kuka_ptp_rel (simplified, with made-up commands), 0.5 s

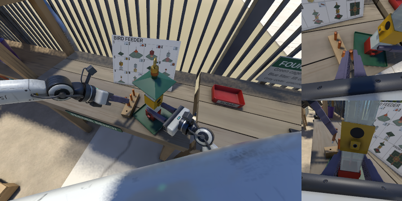R joints -28 2 -3 129 -128 39 -53, 424 -89 95, 80 55 -24, 57 -82 1, 52. L joints 101 44 -122 112 -86 23 22, 474 44 118, 24 -63 -74, -68 -65 33, 10. Torso joints 401. Base. Head -12 54. Camera 142 -16 541, 58 -12 -81, -21 -98 0

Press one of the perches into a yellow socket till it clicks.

R: PTP_REL {A1 -0.02, A2 0.05, A3 0.00, A4 -0.06, A5 0.11, A6 -0.08, A7 -0.08}
R: GRIP(45.2)
L: PTP_REL {A1 -2.87, A2 -4.22, A3 7.42, A4 -10.39, A5 21.86, A6 12.14, A7 -1.63}
L: GRIP(0.0)
